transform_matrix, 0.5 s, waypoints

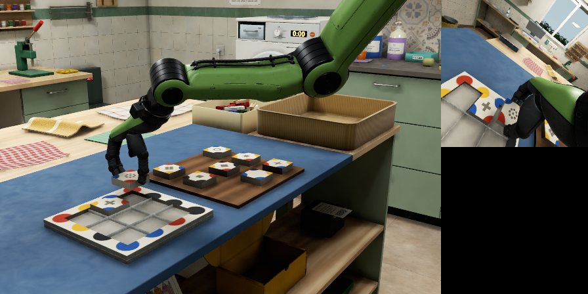R 511 -482 67, -1 -1 -100, 52 -86 0, 48, tips 15 14 124, 23 77 125, 7 78 125, -10 43 56. Base. Camera 690 459 411, -35 -89 -29, -93 37 0
matrix: 0.856 0.516 -0.010 0.511 0.516 -0.857 -0.006 -0.482 -0.012 0.000 -1.000 0.067; gripper: 0.048; thumb: 0.015 0.014 0.124; index: 0.023 0.077 0.125; middle: 0.007 0.078 0.125; ring: -0.010 0.043 0.056
base: 0.000 0.000 0.000

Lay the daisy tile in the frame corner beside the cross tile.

matrix: 0.863 0.505 0.009 0.512 0.505 -0.863 0.011 -0.481 0.014 -0.005 -1.000 0.052; gripper: 0.033; thumb: 0.018 0.042 0.117; index: 0.022 0.063 0.123; middle: 0.006 0.063 0.121; ring: -0.010 0.042 0.056
base: 0.000 0.000 0.001
